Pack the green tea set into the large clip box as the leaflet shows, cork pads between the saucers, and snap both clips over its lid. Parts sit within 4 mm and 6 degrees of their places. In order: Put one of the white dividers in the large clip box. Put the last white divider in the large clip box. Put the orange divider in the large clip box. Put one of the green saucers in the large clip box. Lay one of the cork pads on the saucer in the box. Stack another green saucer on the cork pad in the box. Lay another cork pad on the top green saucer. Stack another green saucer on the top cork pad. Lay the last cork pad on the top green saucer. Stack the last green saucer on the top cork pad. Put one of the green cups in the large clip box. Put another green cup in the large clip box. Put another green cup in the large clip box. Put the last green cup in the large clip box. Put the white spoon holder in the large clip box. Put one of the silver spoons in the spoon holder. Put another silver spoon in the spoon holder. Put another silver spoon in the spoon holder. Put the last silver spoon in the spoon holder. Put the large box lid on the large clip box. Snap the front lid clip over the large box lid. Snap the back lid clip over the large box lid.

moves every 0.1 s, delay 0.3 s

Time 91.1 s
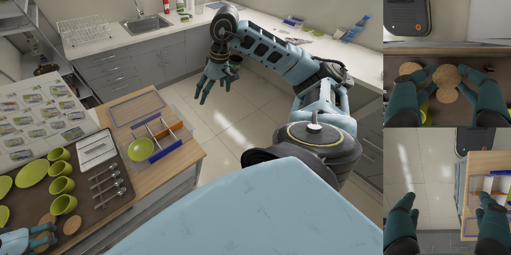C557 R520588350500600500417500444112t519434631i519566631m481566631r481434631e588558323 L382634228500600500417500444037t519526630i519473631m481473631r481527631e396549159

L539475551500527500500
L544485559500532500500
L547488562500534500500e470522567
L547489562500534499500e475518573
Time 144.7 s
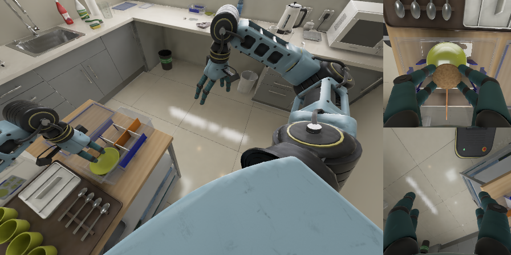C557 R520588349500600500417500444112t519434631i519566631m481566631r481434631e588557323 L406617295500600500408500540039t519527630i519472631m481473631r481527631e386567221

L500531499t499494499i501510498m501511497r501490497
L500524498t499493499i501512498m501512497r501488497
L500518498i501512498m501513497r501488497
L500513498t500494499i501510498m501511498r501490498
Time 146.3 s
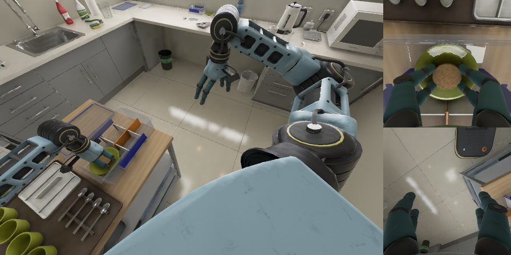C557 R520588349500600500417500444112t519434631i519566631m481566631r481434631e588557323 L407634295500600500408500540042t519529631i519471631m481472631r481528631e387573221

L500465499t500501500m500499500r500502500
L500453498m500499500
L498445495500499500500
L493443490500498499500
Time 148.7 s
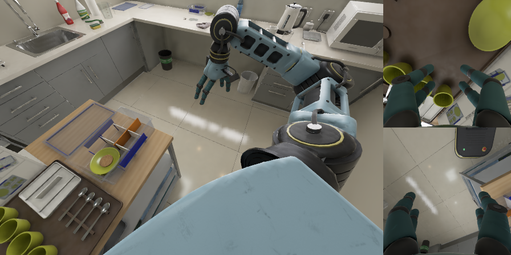C556 R520588350500600500417500444112t519434631i519566631m481566631r481434631e588558323 L333622210501600501402501483047t519531631i519468631m481469631r481532631e392550165

L464508459499492501500
L475506470499494501500
L487503484
L495501493
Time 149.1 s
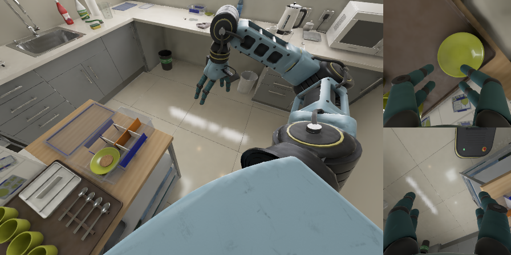C556 R520588350500600500417500444112t519434631i519566631m481566631r481434631e588558324 L317625192501600501404501471047t519531631i519468631m481469631r481532631e389555171

L499500499499499501500
hold
hold
hold
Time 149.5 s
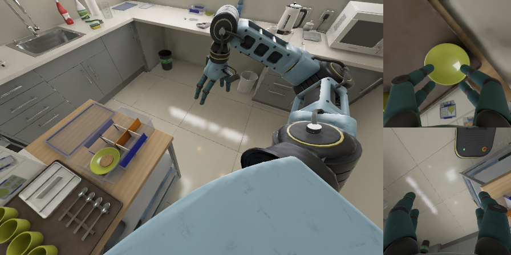C556 R520588350500600500417500444112t519434631i519566631m481566631r481434631e588558323 L313626187501600500405501468047t519531631i519468631m481469631r481532631e387557175

hold
hold
L502499500
L503499501
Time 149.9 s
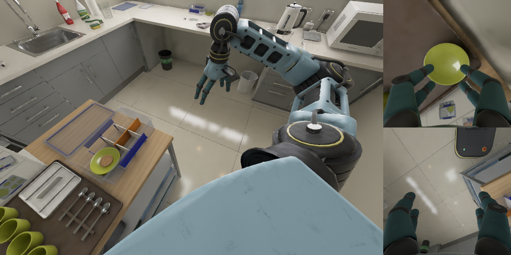C556 R520588350500600500417500444112t519434631i519566631m481566631r481434631e588558323 L313627188500600500406500467047t519531631i519468631m481469631r481532631e387557175

hold
L502499500
hold
hold
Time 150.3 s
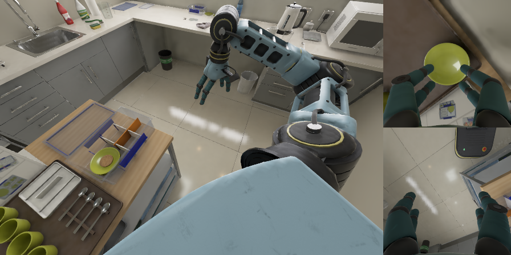C556 R520588350500600500417500444112t519434631i519566631m481566631r481434631e588558324 L313627188500600500406500467047t519531631i519468631m481469631r481532631e387556174

L501503500t500512500i500488500m500488500r500512500
L501508500t500524500i500476500m500476500r500524500
L501512500t500530500i500466499m500467499r500533499
L501515499t500524499i500473498m500473498r500527498
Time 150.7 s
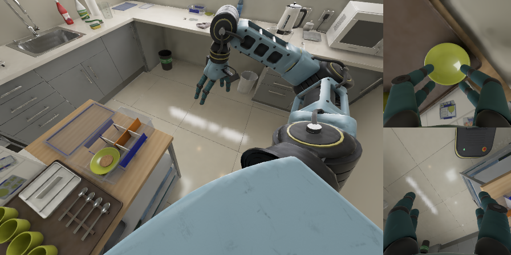C556 R520588350500600500417500444112t519434631i519566631m481566631r481434631e588558324 L313627188500600500406500467052t519534631i519466631m481466631r481534631e387557174

L500521499t500515498m500483498
L501525499
L501524499r500503499
L501519500
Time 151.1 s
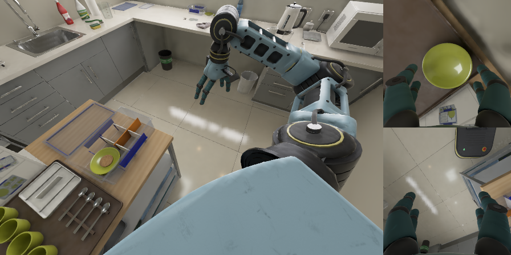C556 R520588350500600500417500444112t519434631i519566631m481566631r481434631e588558324 L313632188500600500406500467112t519567630i519434631m481434630r481566630e387559176

L501511500
L501505500
hold
hold
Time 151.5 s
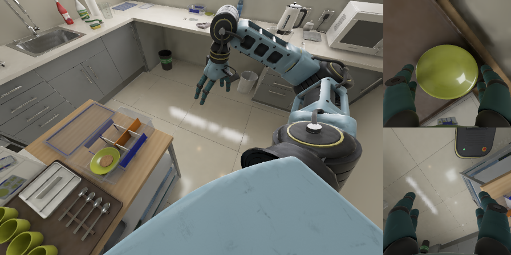C556 R520588350500600500417500444112t519434631i519566631m481566631r481434631e588558323 L313639188501600500406501467112t519569630i519432630m481431630r481569630e386562179

hold
Lt500495501i500506501m500507501r500496501
L502500500
Lt500497501i500504501m500504501r500497501
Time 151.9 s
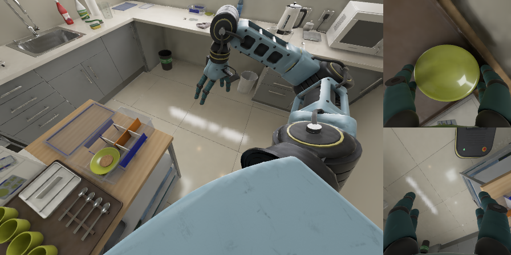C556 R520588350500600500417500444112t519434631i519566631m481566631r481434631e588558323 L313640188500600500406500467112t519569630i519431630m481431630r481569630e386563180

Lt500497501i500502501m500502501r500496502
Lt500493503i500507503m500508503r500489504
L501499500t500489503i500514504m500515504r500483505
L501495500t500487503i500518504m500518504r500479505
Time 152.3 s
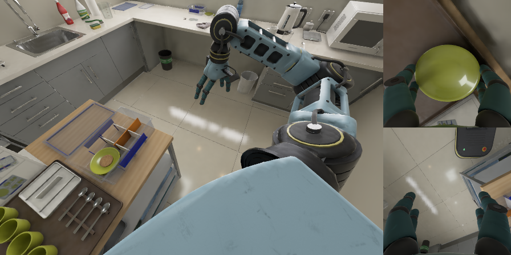C556 R520588350500600500417500444112t519434631i519566631m481566631r481434631e588558323 L313640188500600500406500467112t519565630i519436631m481436631r481567630e386562179

L501489500r500483504
L501476499m500518504
L502464500
L507452505500501500500
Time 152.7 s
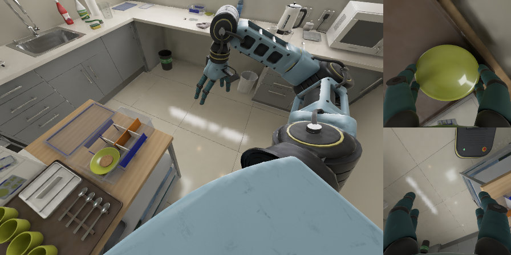C557 R520588350500600500417500444112t519434631i519566631m481566631r481434631e588558324 L313639188500600500406500467109t519562631i519437632m481438632r481563632e386562179

L513448512500503500500
L527457528500506500500
L540471543501509500500
L551483554501511500500
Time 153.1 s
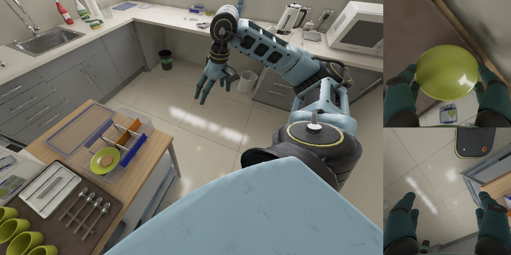C556 R521588350500600500417500444112t519434631i519566631m481566631r481434631e588558324 L315625189500600500405500468109t519562631i519437632m481438632r481563632e388555172

L555489559501512499500
L557492560501512499500
L557493561500512499500
L557493560501512499500
